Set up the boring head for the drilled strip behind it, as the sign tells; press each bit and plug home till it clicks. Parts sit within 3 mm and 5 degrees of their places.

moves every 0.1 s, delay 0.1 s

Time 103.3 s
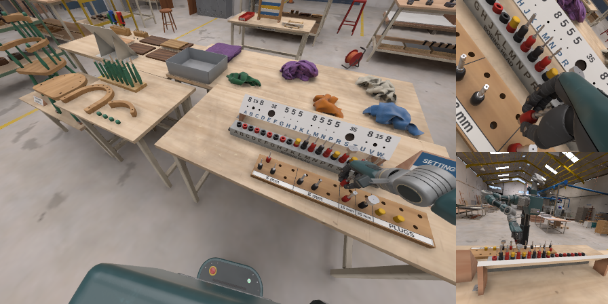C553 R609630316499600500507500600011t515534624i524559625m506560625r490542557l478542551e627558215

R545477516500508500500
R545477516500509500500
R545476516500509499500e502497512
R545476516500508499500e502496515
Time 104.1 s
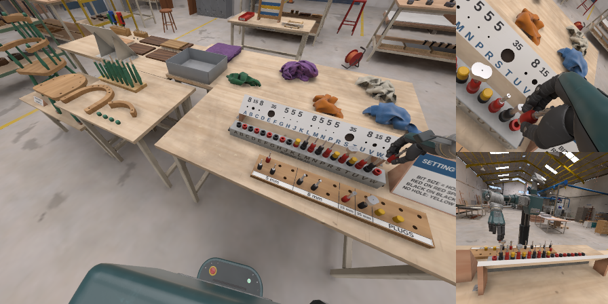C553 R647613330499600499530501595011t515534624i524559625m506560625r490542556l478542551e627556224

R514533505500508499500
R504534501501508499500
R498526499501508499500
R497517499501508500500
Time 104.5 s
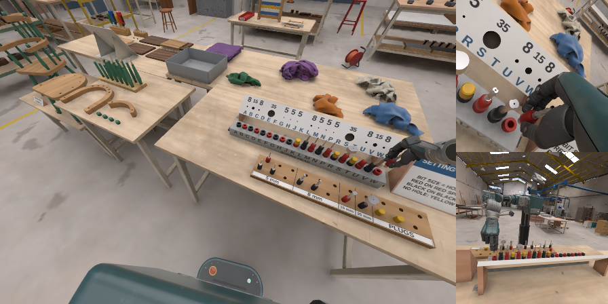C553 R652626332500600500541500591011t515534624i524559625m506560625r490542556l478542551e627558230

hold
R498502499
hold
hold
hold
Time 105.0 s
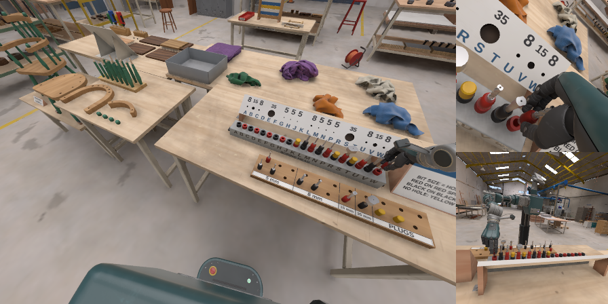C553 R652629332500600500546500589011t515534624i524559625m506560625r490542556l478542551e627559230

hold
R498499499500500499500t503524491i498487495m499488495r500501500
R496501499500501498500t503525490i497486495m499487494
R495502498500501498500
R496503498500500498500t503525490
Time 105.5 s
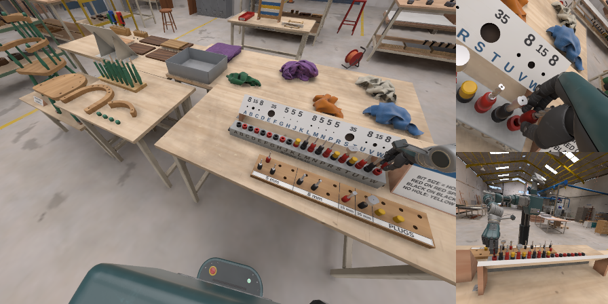C553 R652630332501600500547499588010t515534624i524559625m505560625r490543556l478542551e627559230

R498504499
R499505499
R499505499
R499505499
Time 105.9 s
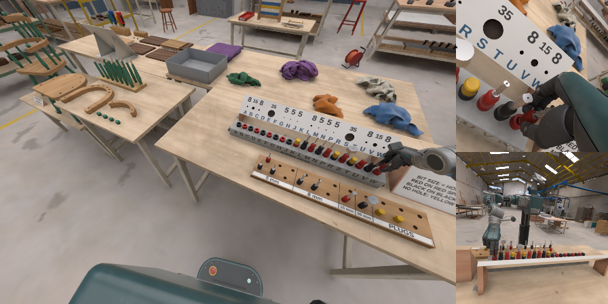C553 R651632332502600500547499588011t515534624i523559625m505560625r490543556l478542551e627560231

R499506499
R499507499
R499508499
R499507499
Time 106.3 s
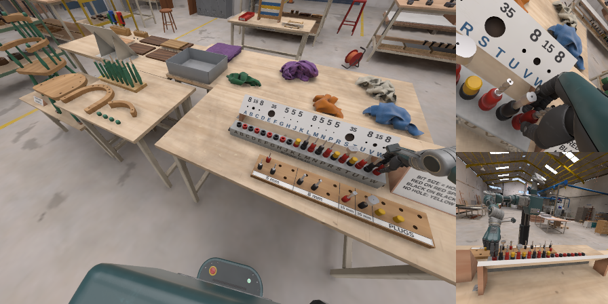C553 R652634332502600500547499589010t515534624i523559625m505560625r490543556l478542551e627560231

R499509498
R499511498
R500512498
R500513498
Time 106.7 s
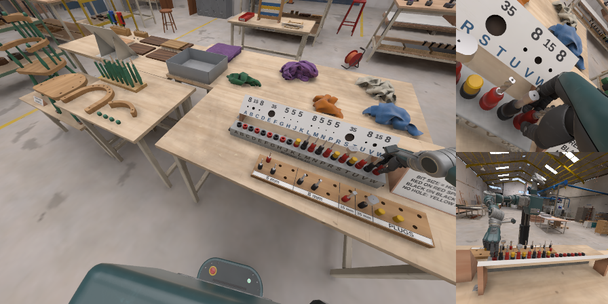C553 R652635332502600501547498588010t515534624i523559625m505560625r490543556l478542551e627561232

hold
hold
R499504499t503522492i499490496m500491496
R499499499t501509498i500496499m500496499
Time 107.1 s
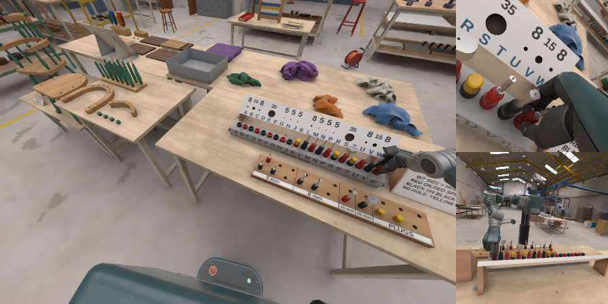C553 R652636333502600501547498588010t515534624i523558625m505560625r490543556l478542551e628561233

R499498499t500499500i500501500m500501500
Rt500499500
R498497499t500499500i499502500m500502500
R498494499t500499500i499502500m500502500
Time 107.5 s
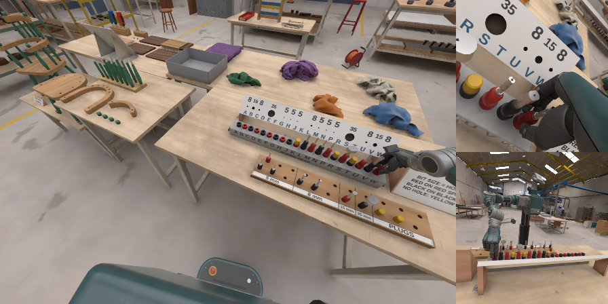C553 R651635332502600500547499588014t515531625i523560625m505561625r490543556l478542551e627561232

R498488499t500496500i499506500m500505500r500499501l500500501
R498481499t500489499i500512500m500511500r500498503l500498504
R498472499m501510500r500497504l500499503
R499465497500500501500t500494500i501507500m501506500r500498506l501498505
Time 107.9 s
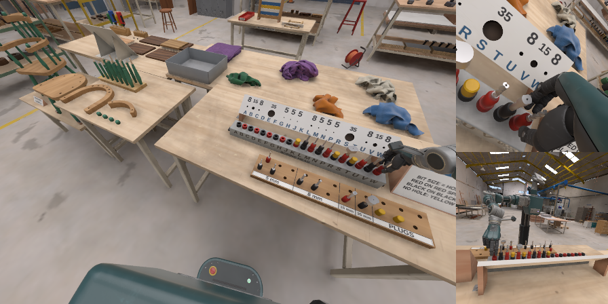C553 R651630332502600500547499588030t515524624i523569626m505569625r490542558l478541553e627560231

R499460489500499501500r500500504l500500503
R498460479r500500503l500500503
R498476465r500500502l500500502
R498496455r500500502
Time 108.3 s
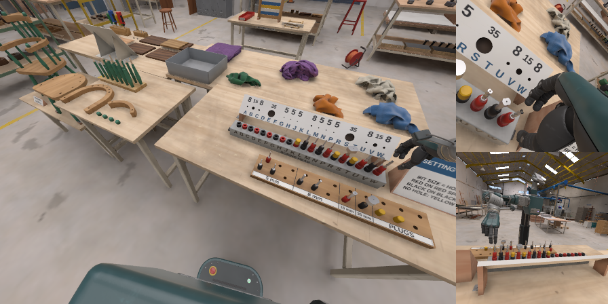C553 R651615326502600501546499589037t515521624i524573626m506573625r490540563l478540557e627557224

R499512450499499501500r500500502
R499517450r500500502l501500501
R498519451
R498519452
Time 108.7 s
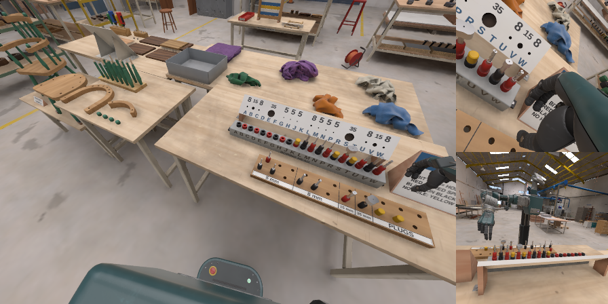C553 R651619307501600500545500589037t515521624i524573626m506573625r490540566l479540559e625555207

R498518458500499500500l500499501
R498515466e491504473
R498512477500499501500e494508482
R499508486
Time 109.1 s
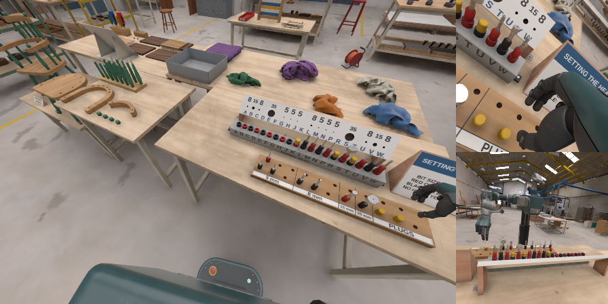C553 R650626291501600500544500590037t515521624i524573626m506573625r490540566l479539560e620552193

hold
R498502498499500500500
hold
hold
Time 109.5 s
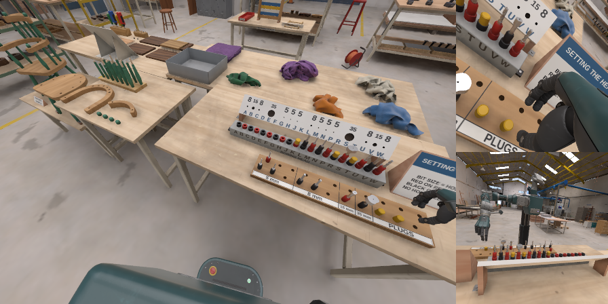C553 R650628289500600500544500590037t515521625i524573626m506573625r490540566l479539560e619554191

R498511500t500503500i500497500m500498500
R498524500t500506500i500494500m500495500
R498533500
R498533501t500505500i500494500m500495500
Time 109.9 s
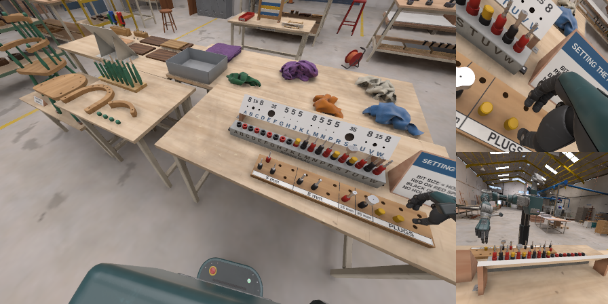C553 R650634289500600500544501590030t515524625i524569626m506569625r490540566l479539560e620554192

R498528500t500505500i500494500m500495500
R498522500i500494500
R499513500t500504500i500494500m500495500
R499508499t500504500i500494500m500495500
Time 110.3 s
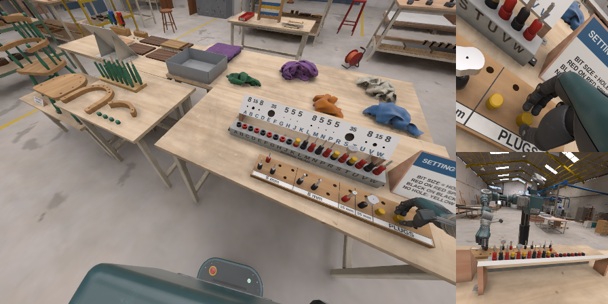C553 R650645289499600499544501590018t515530625i524562626m506564625r490540566l479539560e622555197

R499503499t500500499i500494500m500495500
Rt500502499i500498499m500499500
Rt501510497i499495498m500497498r500500499l500500499
Rt502520495i498493497m500495497r500500497l501500497
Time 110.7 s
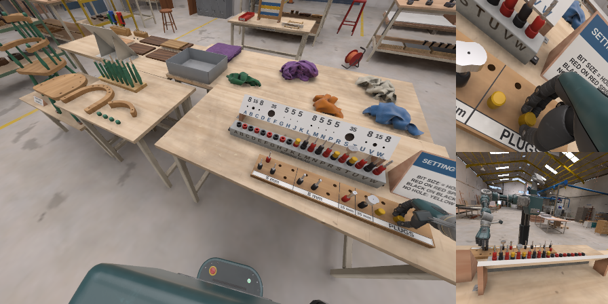C553 R650646289500600500544500590015t515529624i524559626m506560625r490540566l479539560e622555198

Rt502524492i498490496m500492496
Rr500500497l501501497
Rt502521493i498488496m499491496r500500497l501501497
Rr500500497
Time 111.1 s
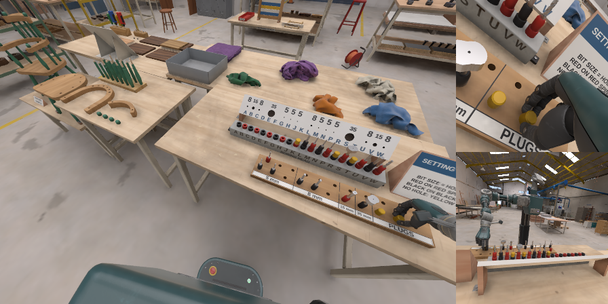C553 R650646289500600500544501590012t515533624i524559625m507561625r490540563l479539556e622555198

R498499500r500500497l500500498
R499497500r500500497l500500498
R499493500
R499488500m500490496r500501498l500501498
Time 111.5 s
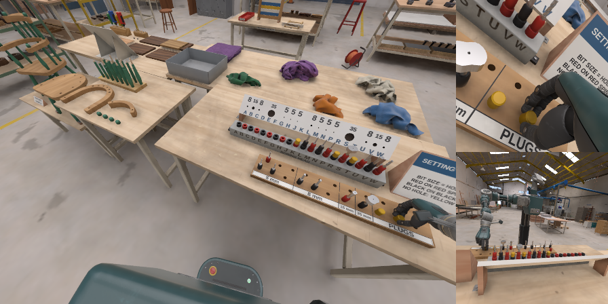C553 R650646289500600499544501590012t515533624i525558626m506561625r491540559l479540553e622555198

R498483500
R497477501
R493471503r499501499l500501499
R485467510e498501494
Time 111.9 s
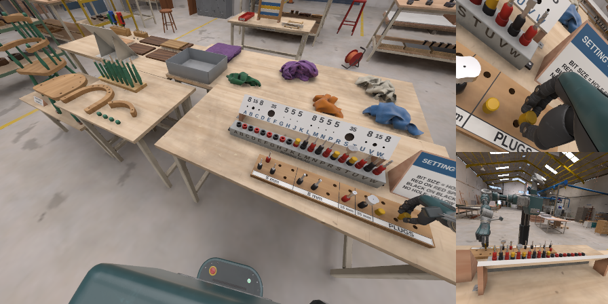C553 R650640289500600500544500590012t515533624i525558626m506561625r491541558l479541552e621554195

R476465519e501503500
R466471530r500501499e505504512
R460479536e508503523
R456489539
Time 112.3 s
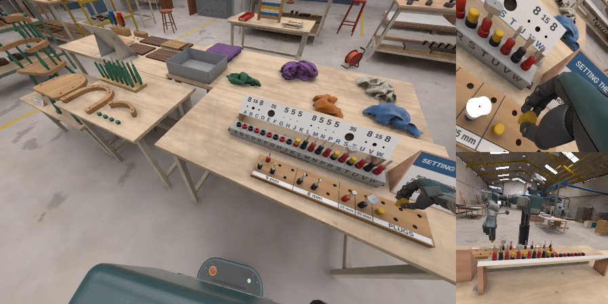C553 R640626299500600500544500590012t515533624i525558626m506561625r490542556l478541551e621555196

R455494540
R454498540
R454499540501501500500
R454499540
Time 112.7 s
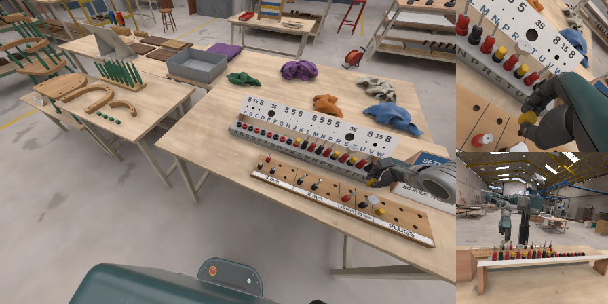C553 R622624315500600499544501590012t515533624i525558626m506561625r490542556l478541551e626556210

R454499539
R454499539e499502554
R454499539e495499556
R455498540e491500556
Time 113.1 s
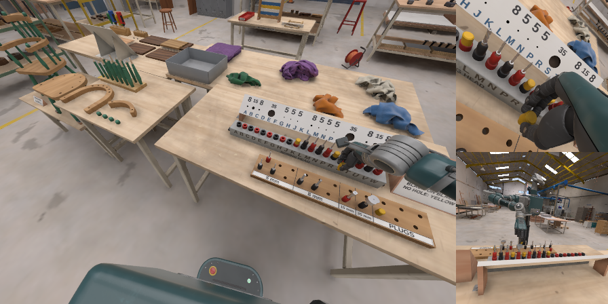C553 R604624331500600500545500589012t515533624i525558626m506561625r490542556l478541551e627558231

R454499539
R454499539
R454499539500501500500
R454499538
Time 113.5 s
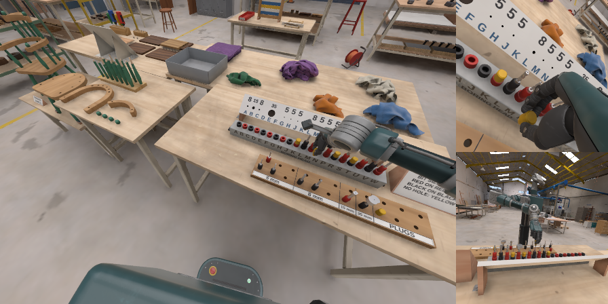C553 R586623348500600500545500589012t515533624i525558626m506561625r490542556l478541551e622558254

R454498538e471503551
R455498539e469501547
R455498539e465503545
R454500538e462504543
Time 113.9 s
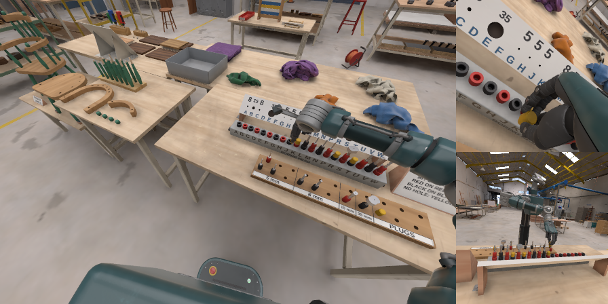C554 R569623364500600499546500589012t515533624i525558626m506561625r490542556l478541551e611560275

R454500538e459505540
R455501539501501501500e455505538
R456501538t503520493i497488495r500501499e453505534
R461506532e456507528
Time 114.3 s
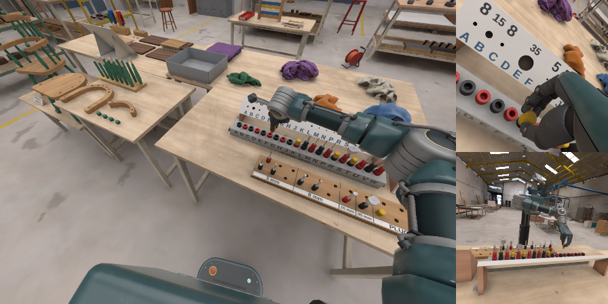C554 R551624380500600499546501589012t515533624i525558626m506561625r490542556l478541551e595562292

R469508525e462507522
R481510516
R489508508
R495506502
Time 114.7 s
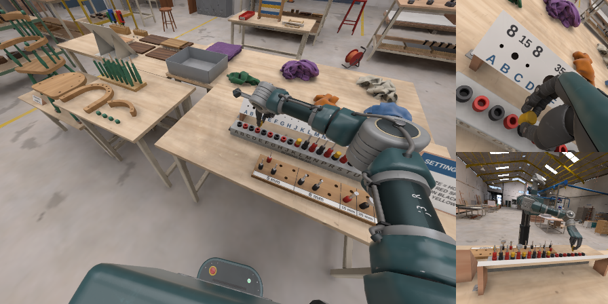C554 R541626390500600500546500589012t515533624i524558625m506560625r490543556l478541551e580563301

hold
hold
hold
R499500499500500499500t504527489i496485494m500487494
R499503500t504529488i496484493m500486493
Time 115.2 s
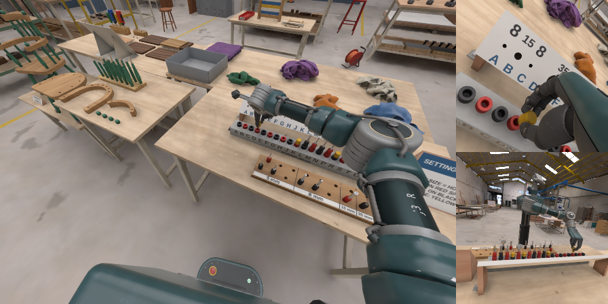C554 R540628390500600500546500589011t515533624i524558625m506560625r490543556l478541551e579564302

R498505500499500499500
R498505500t504529487
R498504500500500499500
R499505499
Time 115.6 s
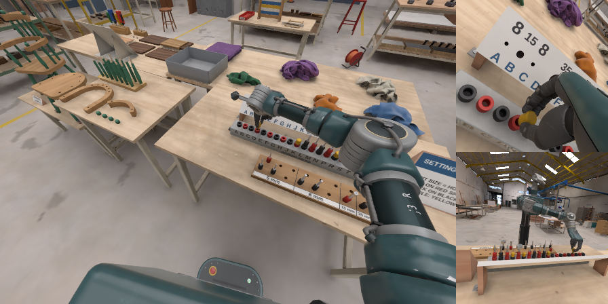C554 R540630391501600499546500589011t515533624i523558625m507560625r490543556l478541551e577565302

R499506499
R499506499
R499505499
R499505499
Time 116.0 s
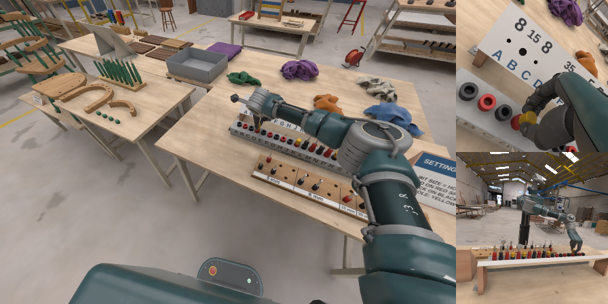C554 R540632391501600499546500589011t515533624i523558625m507560625r490543556l478541551e577566302

R499505499
R499506499
R499506499
R499507499
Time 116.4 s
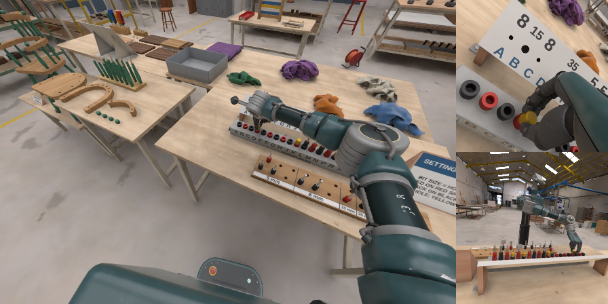C554 R540634391501600500546500589011t515533624i523558625m507560625r490543556l478541551e577568303

R499509499
R499511498
R499513498
R499515498
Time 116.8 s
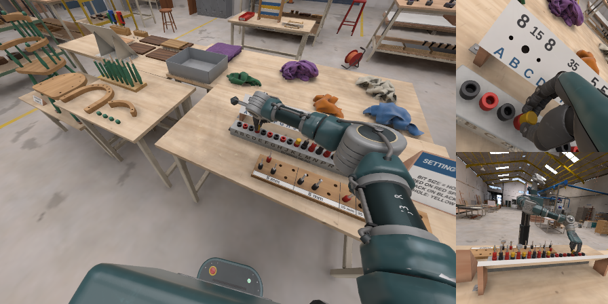C553 R540634392501600501546499589011t515532624i523557625m507560624r490543556l478541551e576568304

R500517498t504530487i498485494m499487494
hold
hold
R499501501500500500500
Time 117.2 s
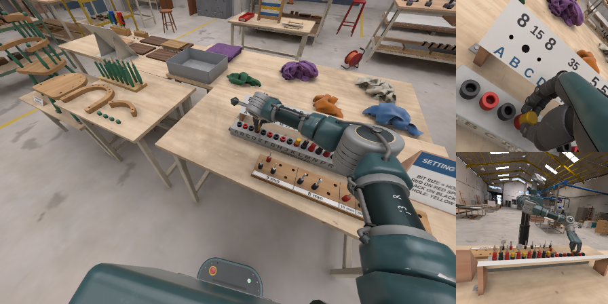C553 R540635393501600501546499589011t515532624i524556625m507560624r490543556l478541551e576569304

hold
hold
Ri497488495m499488495
hold
hold
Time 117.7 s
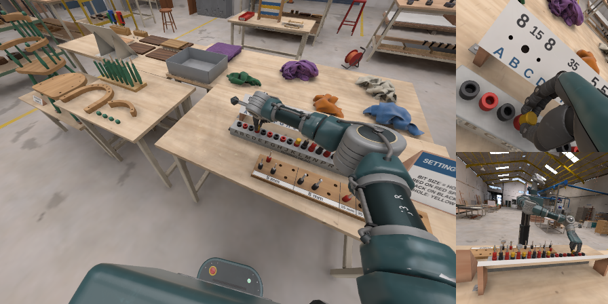C553 R540634392501600501546499589011t515531624i524556625m507559624r490543556l478541551e576569303

R499500501t502516495i498494498m499494498
R499498501t500499500i499500500m500499500
Ri500501500m500501500
R499498500t500499500i500502500m501502500
R498496499t501500500i501503500m500503500
R499493498t501499500i500503500m500503500
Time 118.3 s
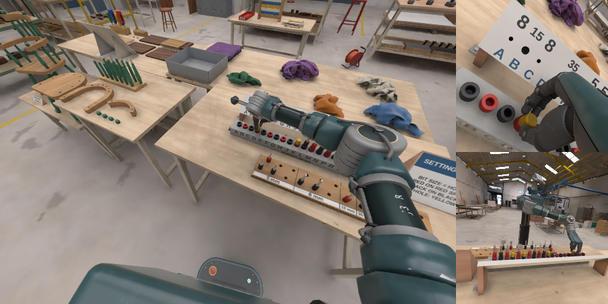C554 R540634392501600501546499589016t514528624i524557625m507561624r490543556l478541551e576568302

R501488497t501494499i500511500m500509500r500498504l500500502
R505483494t500491500i500513501m500510501l500499503
R512480486t500494500i500511500r500498507l501498506
R521481477i499506500e531486486
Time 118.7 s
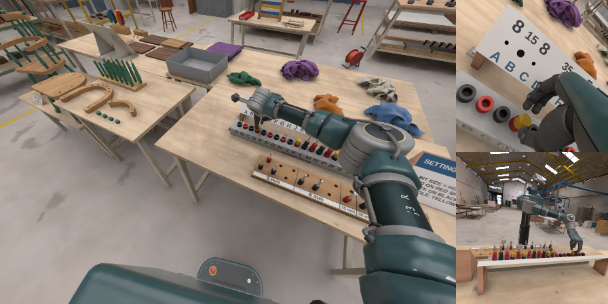C554 R541630391501600501546499589030t515523624i524567625m507569625r490541559l478541553e579567302

R532485468r500499504l500500503
R538490463m500501500r500500502l500500502
R541495460r500500502l500500502
R541499459500499500500r500500502
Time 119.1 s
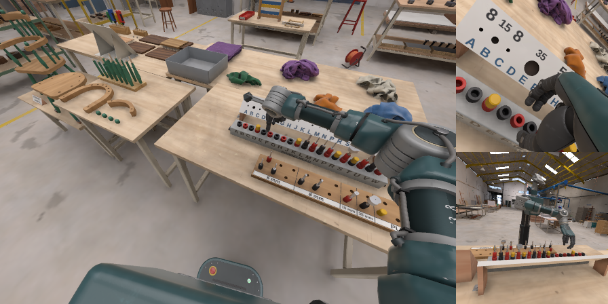C554 R552623379501600501546498589037t515520624i524573625m507572625r490540564l479540557e594561293

R541501459e539496461
R541501459t500501500
R540501459
R541502459499499500500l500499501
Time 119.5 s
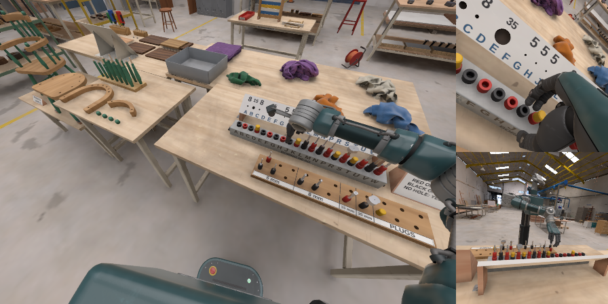C554 R569624363501600502546498589038t515520624i524573625m507573625r490540566l479540559e611561276

R541502460
R542501459e523495450
R541501459e520493448
R541501459
